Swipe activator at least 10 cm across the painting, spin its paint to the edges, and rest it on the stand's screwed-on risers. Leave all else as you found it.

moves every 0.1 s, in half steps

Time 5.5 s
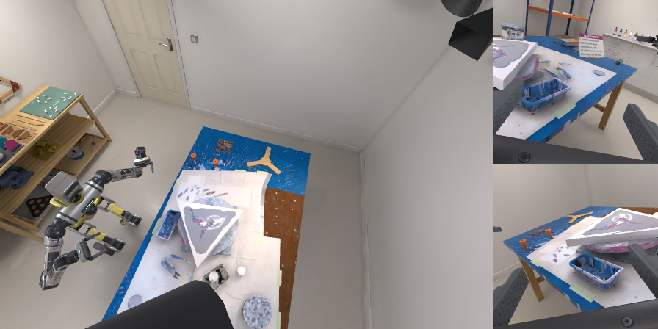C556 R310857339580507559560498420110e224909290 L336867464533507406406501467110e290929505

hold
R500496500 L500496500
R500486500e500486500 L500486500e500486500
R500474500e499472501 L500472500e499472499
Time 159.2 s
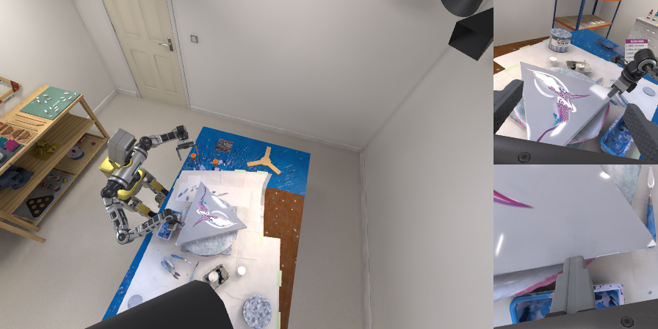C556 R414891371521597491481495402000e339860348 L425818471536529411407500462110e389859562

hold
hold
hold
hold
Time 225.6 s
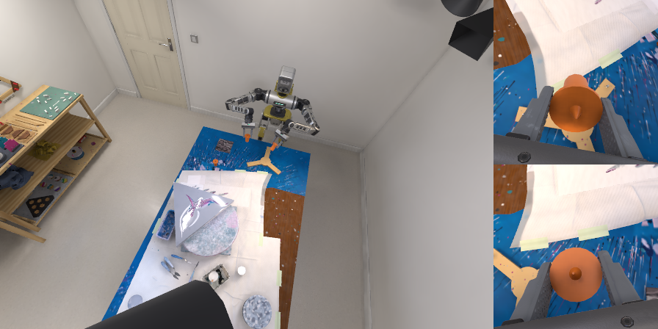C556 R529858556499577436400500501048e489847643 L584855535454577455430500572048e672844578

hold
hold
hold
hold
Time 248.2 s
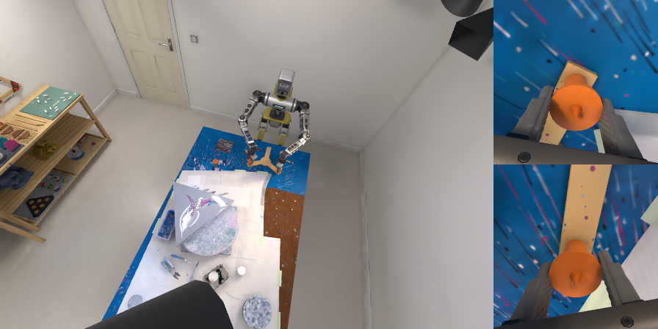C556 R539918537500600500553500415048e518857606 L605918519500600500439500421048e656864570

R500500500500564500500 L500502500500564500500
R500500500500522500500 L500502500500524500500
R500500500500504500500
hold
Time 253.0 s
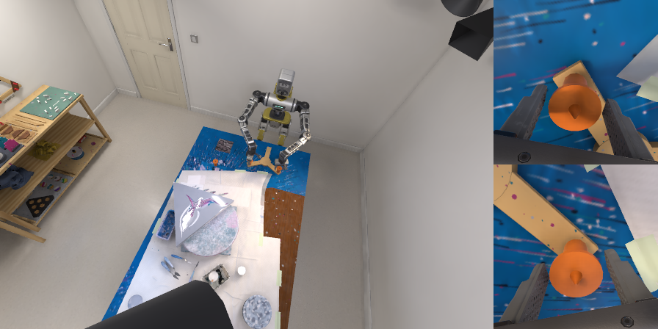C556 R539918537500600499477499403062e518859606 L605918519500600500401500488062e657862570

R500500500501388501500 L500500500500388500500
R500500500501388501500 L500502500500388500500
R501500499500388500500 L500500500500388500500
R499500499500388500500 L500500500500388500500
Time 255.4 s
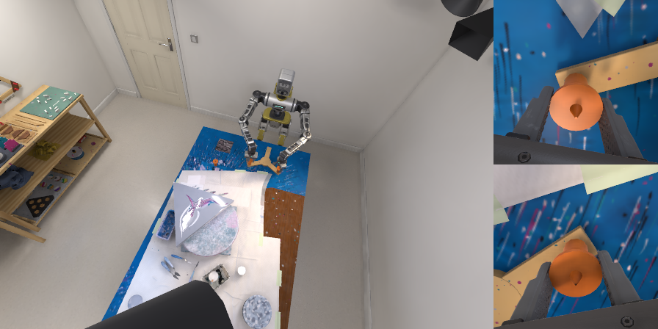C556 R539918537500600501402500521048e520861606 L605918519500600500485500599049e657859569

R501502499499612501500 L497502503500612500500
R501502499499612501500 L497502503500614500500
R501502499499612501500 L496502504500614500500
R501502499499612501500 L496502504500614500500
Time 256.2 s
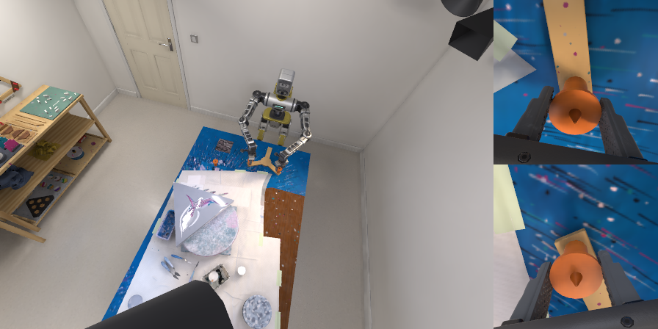C556 R539918538500600501494499600048e520864607 L605918519500600499592500539049e657857569

hold
R498502496499510501526
R500500497500506500500 L500500503500504500500
R500496503500498500513 L500500500500500500500
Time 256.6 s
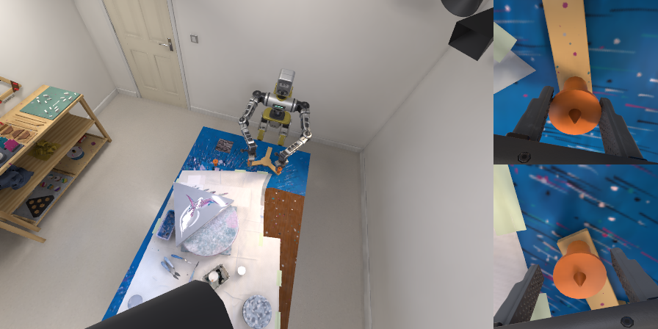C556 R539918537500600501496499600074e521864607 L605918519500600499593500538048e657857569

R500474503500496500500
R497450500500496500503
R492428500499482501500
R479420502494468503500
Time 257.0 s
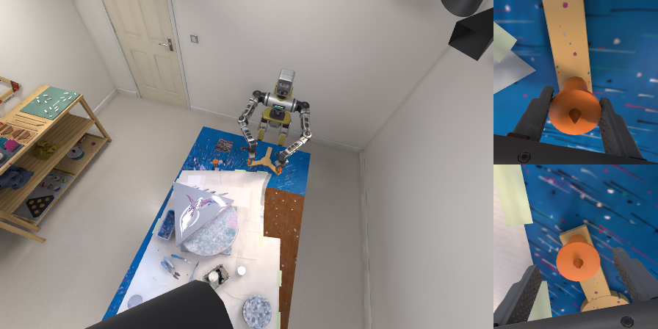C556 R539908538499600500488500599079e518859606 L605918519500600499592500538048e657857569

R450438500486464506500
R421464503479468511500
R407482503476470514500
R402492502477472516500
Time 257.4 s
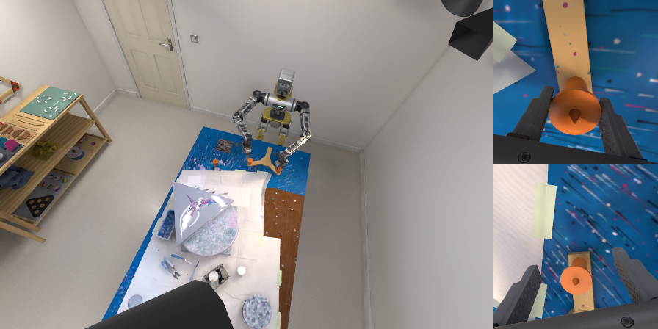C556 R523898538493599485463512592079e505856614 L605918519500600499592500538048e657857569

R401496503477474519500
R401494503478474521500
R401492503478474523500
R401494503480476525500
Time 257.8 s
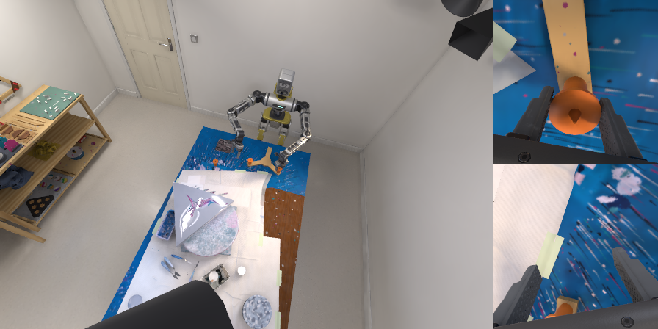C556 R502897539483592466443519580079e493856627 L605918519500600499592500538048e657857569

R401494503483478527500
R401492503483478530500
R401492506484478532500
R404492506487480532500
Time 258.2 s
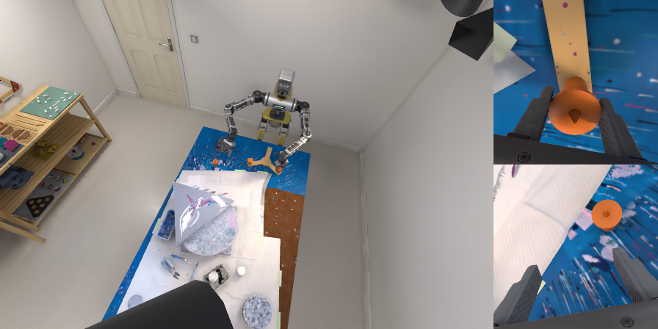C556 R480895540471582450426514566079e485856638 L605918519500600499592500538048e657857569

R419492504491478533500
R442496503497478530500
R469498501501486517500
R489498500500496506500
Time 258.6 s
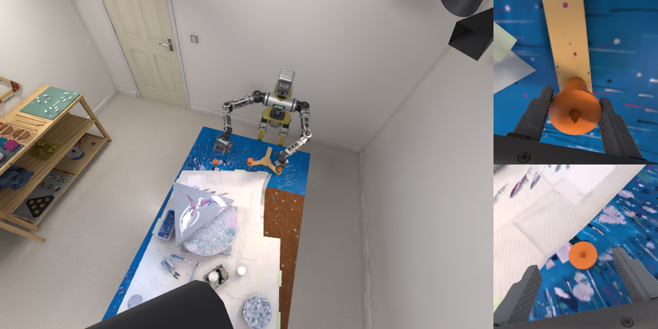C556 R466894540463573443416500554079e483856644 L605918519500600499592500538048e657857569

R500498500
hold
hold
hold
R496526493
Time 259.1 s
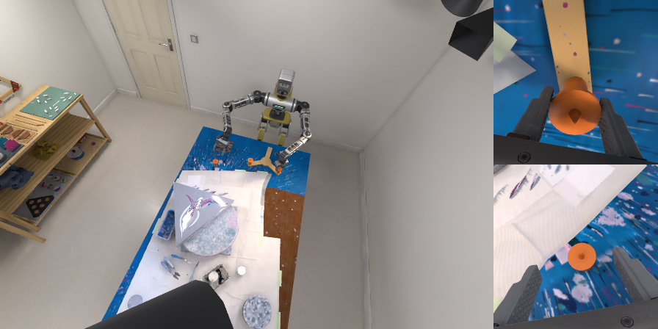C556 R466894541463573443416500554079e483856644 L605918519500600499592500538048e657857569

R488556483500502500497
R481580477
R479590472
R479580472
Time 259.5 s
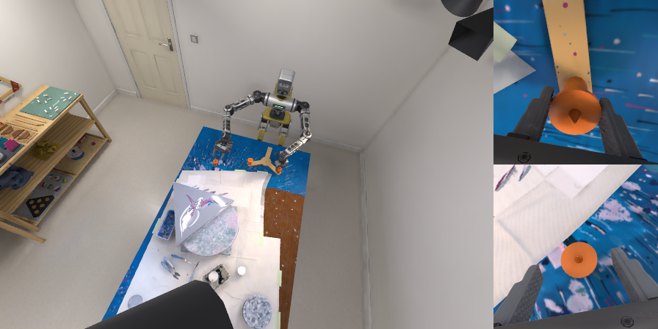C556 R463910536463573443416500555076e487862639 L605918519500600499592500538048e657857569

R484560474
R487540479
R490528485
R494516492
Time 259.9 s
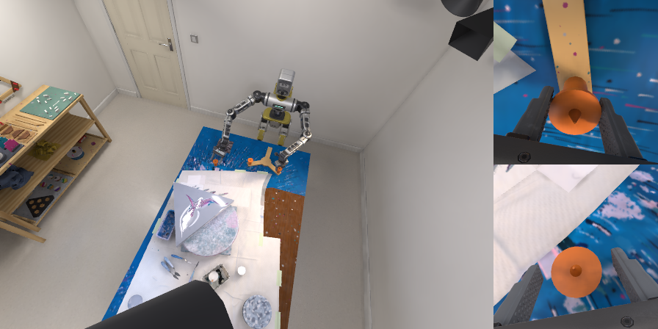C556 R459920531462573443416500555076e492866632 L605918519500600499592500538048e657857569

hold
hold
R500500500500500500460
R500500500500500500460
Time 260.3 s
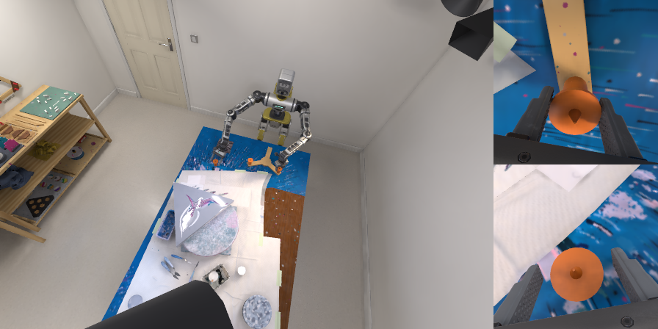C556 R459921531462573443416500555071e492866632 L605918519500600499592500538048e657857569

R500500500499500499460
R500500500500500500490
R500500500500500500490
R500498500500500500490
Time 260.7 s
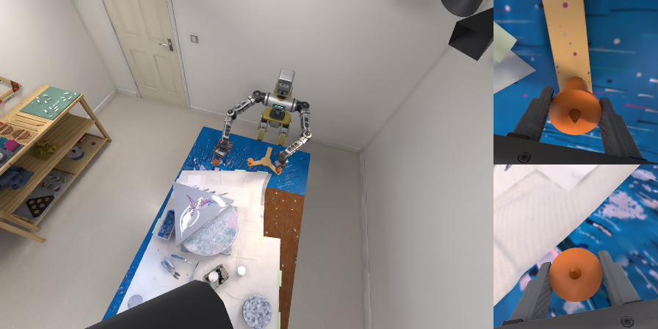C556 R459921531463573443416500555048e492866632 L605918519500600499592500538048e657857569

hold
hold
R500500500
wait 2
R500472500
R500442500
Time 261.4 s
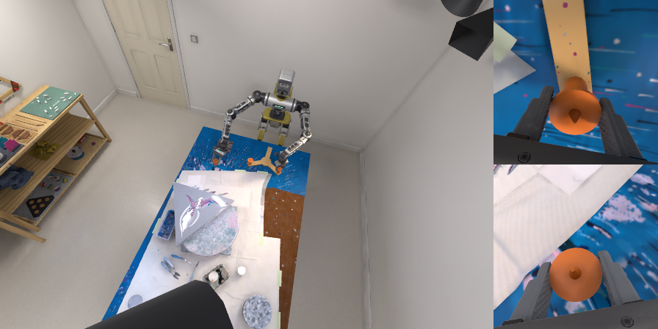C556 R459917531463573443416500555048e492865632 L605918519500600499592500538048e657857569

R503414500
R511404502501496499500
R540418513501484499500
R572444523500474500500
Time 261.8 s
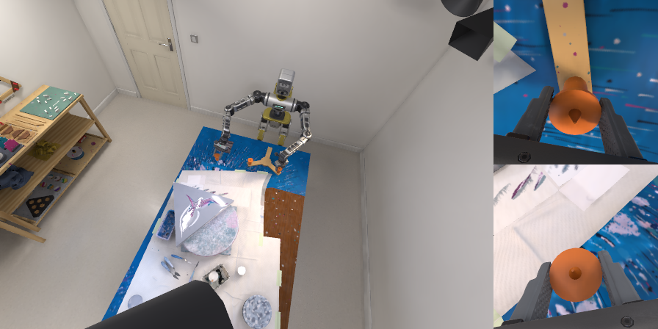C556 R465899533467573440412500548048e487858636 L605918519500600499592500538048e657857569

R589474531500468500500
R597494533500462500500e478494547
R602502535500462500500e482494543
R603504536501462499500e486494536
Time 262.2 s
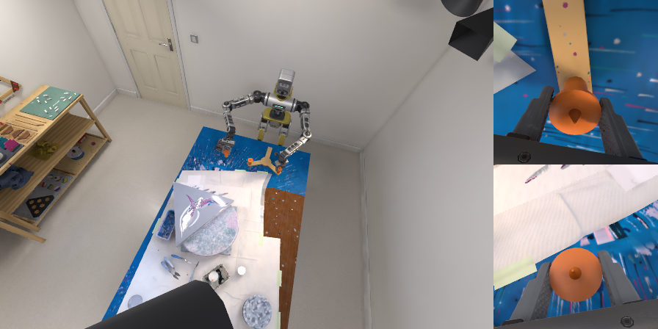C556 R487896540484573434403500523048e482857647 L605918519500600499592500538048e657857569

R605504537501462499500
R603502536500462497500
R603502536499462499500
R603502536500462500500
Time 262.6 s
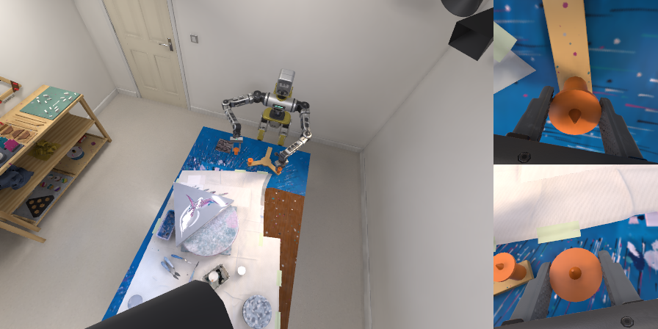C556 R509896548504573432400500494048e480856653 L605918519500600499592500538048e657857569

R605502537501462499500
R603502539501462499500
R600502539500462500500
R602502537500462500500e503502491
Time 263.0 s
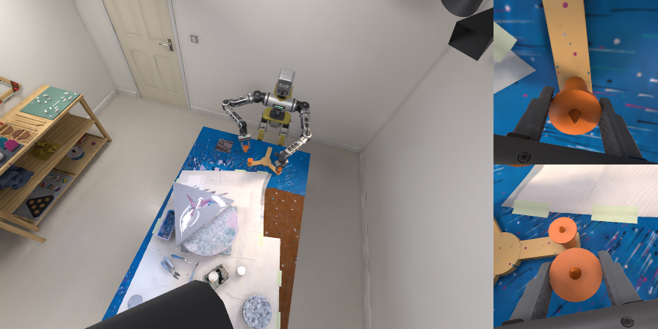C556 R532897557523573436406500466048e480857653 L605918519500600499592500538048e657857569

R603502539501462499500e504500484
R598500539500464500500
R580500534500470500500
R559500525500476500500
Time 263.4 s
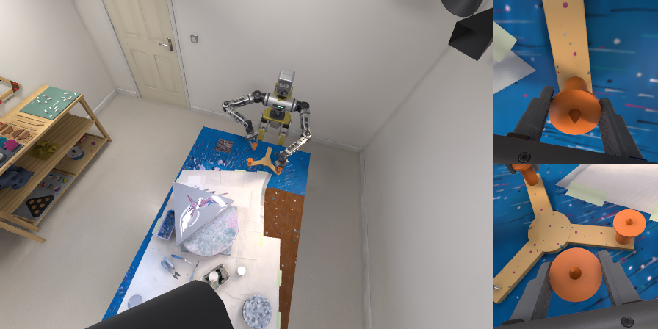C556 R551897565538573443417500444048e481858649 L605918519500600499592500538048e657857569

R532500513
R510500504
hold
hold
R524504509
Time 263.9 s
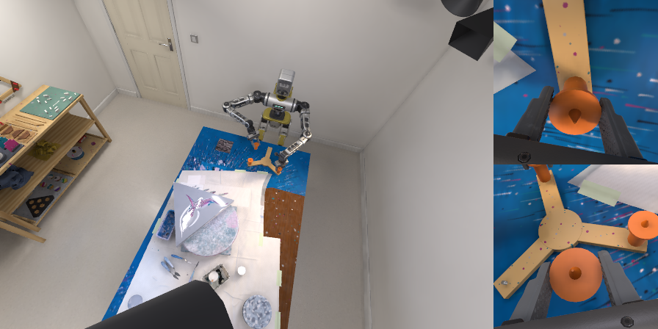C556 R554897566540573445419500441048e482859648 L605918519500600499592500538048e657857569

R552508521
R573514530
R588516538
R595516539
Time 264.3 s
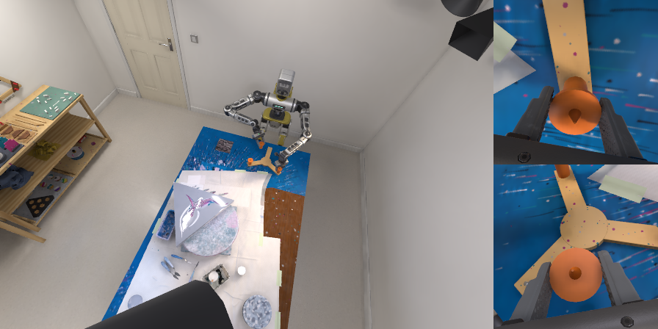C556 R569900572540573445419500441048e486864641 L605918519500600499592500538048e657857569

R595516539e548540443
R593520541501498499500e555540444
R586526537e556544451
R555538524e540540477
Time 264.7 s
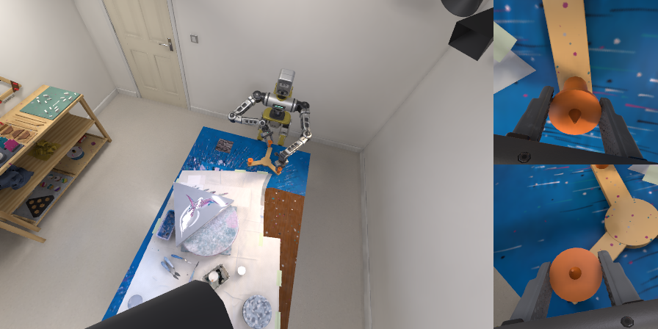C556 R589904581541573445419501441048e498874629 L605918519500600499592500538048e657857569

R520544508e517530502
R501536501e503518511
R500524500e500510508
R500512500
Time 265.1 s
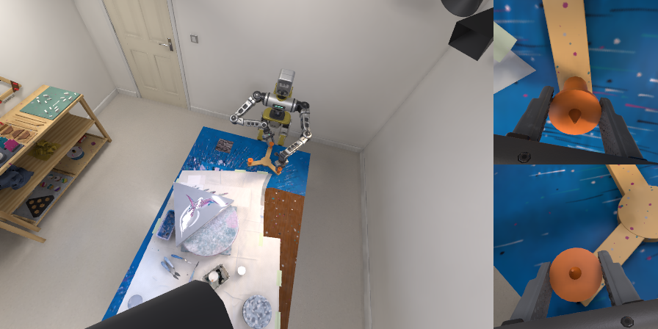C556 R592912582541573445419501441048e500878630 L605918519500600499592500538048e657857569

hold
R499508501
R500514500
R500518500
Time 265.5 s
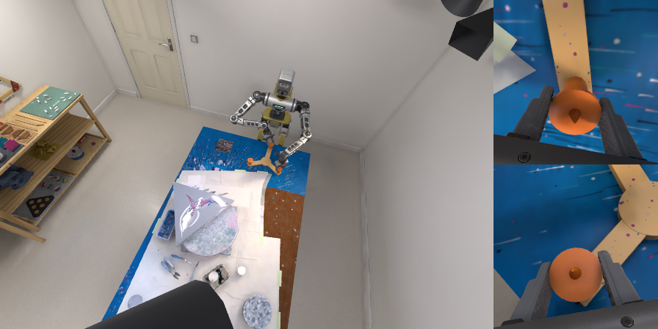C556 R592914582541573445419501441048e500879631 L605918519500600499592500538048e657857569

R500516500
R499516501
hold
hold
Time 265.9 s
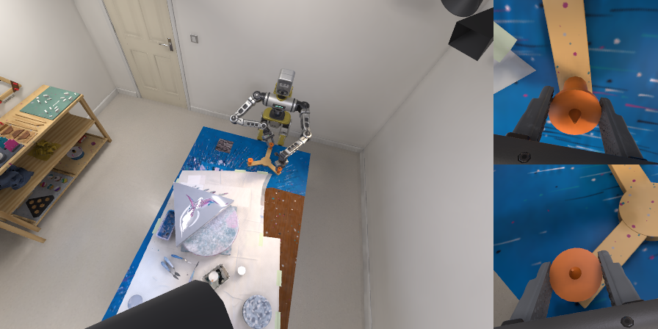C556 R592914582541572444420500441048e500880632 L605918519500600499592500538048e657857569

R499510499
R500504497
hold
R501502499
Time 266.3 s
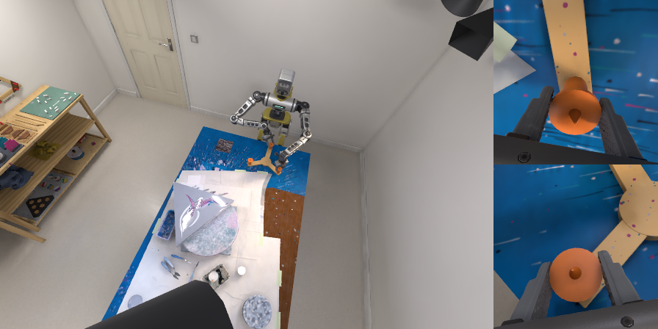C556 R592914581541573445419501441048e500880631 L605918519500600499592500538048e657857569

hold
hold
R501502501
hold
hold
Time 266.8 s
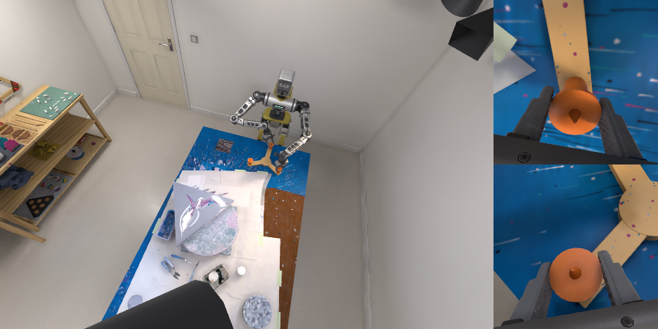C556 R592914581540573445419500441048e501880631 L605918519500600499592500538048e657857569

R502502504500500500500
R500502506
hold
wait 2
R499500501
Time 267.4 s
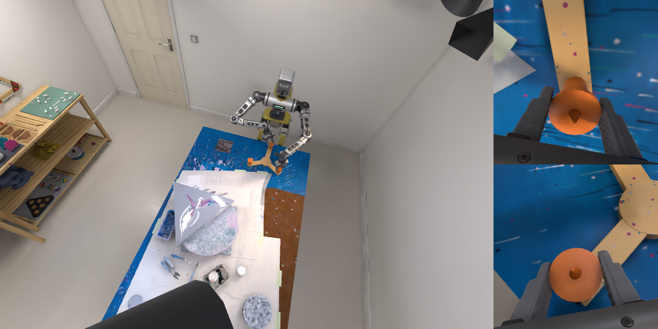C556 R592914582540573445419500441048e500880631 L605918519500600499592500538048e657857569

R496500502
hold
R497500500
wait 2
R499500499
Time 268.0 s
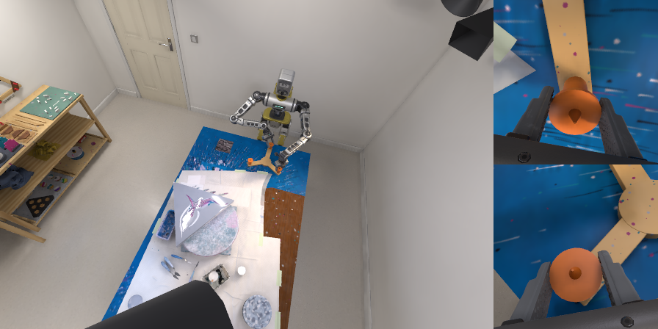C556 R592914582541573445419501441048e500880632 L605918519500600499592500538048e657857569

R497500497
hold
hold
hold
R500500497
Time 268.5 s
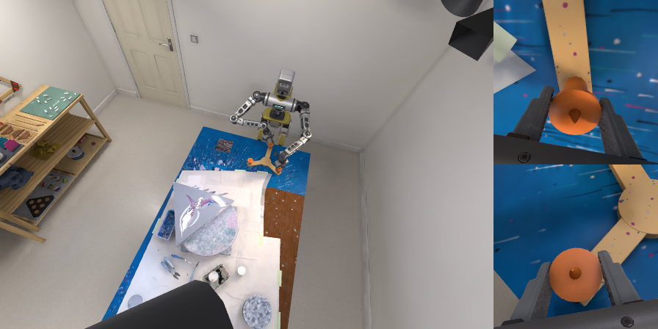C556 R591914582541573445419501441048e500880632 L605918519500600499592500538048e657857569

R501500496
R501500496
hold
hold
R500506497
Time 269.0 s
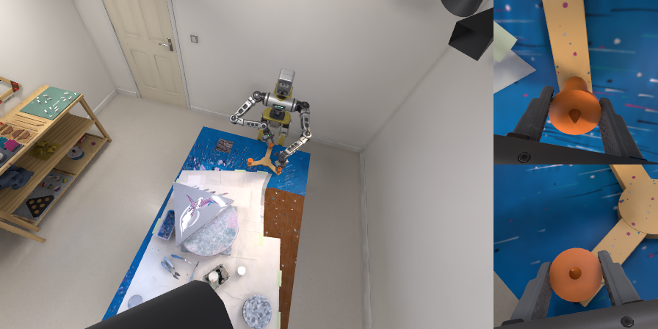C556 R592915582541574446419501441048e500880631 L605918519500600499592500538048e657857569

R500512497
hold
hold
hold
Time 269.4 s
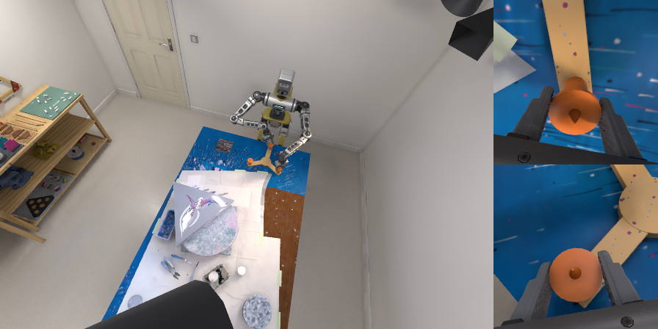C556 R592916581541573445419501441048e500880632 L605918519500600499592500538048e657857569

R499502499500500500524
hold
hold
hold
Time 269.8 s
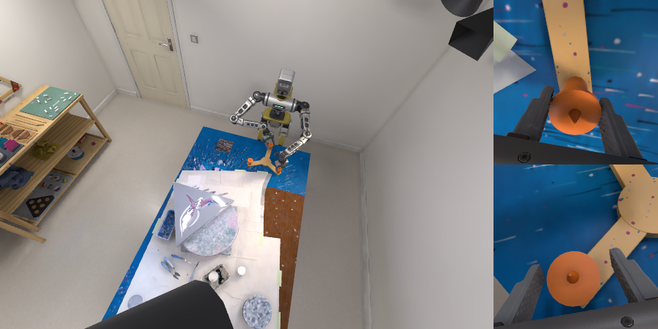C556 R591916581541573445419501441072e500880632 L605918519500600499592500538048e657857569

R501502501512500508500
R499504504532500524500
R496504504548500537500
R495504509554500539500e562452416
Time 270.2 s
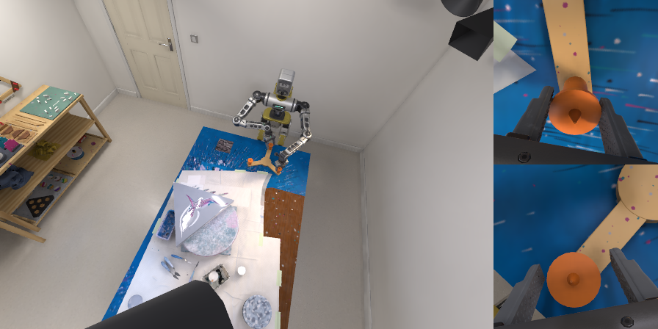C556 R591917582524591467419500441072e506876621 L605918519500600499592500538048e657857569

R493500510554500539500
R493498510554500539500
R496496510539474531494
R499496507518428516500
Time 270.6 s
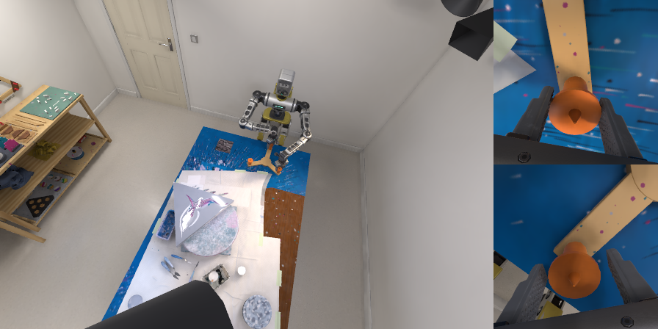C556 R590917584501600500429500429066e521867608 L605918519500600499592500538048e657857569

R499500501504398504500
R500500500499390499500
R500500500499388499500
R500500500499386499500
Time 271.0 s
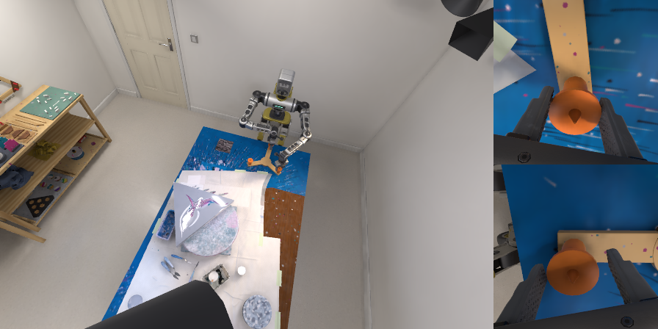C556 R590917584500600500505500400066e521862606 L605918519500600499592500538048e657857569

R500502500500386500500
R500500500500388500500
R500500500500388500500
R501500499499388499500
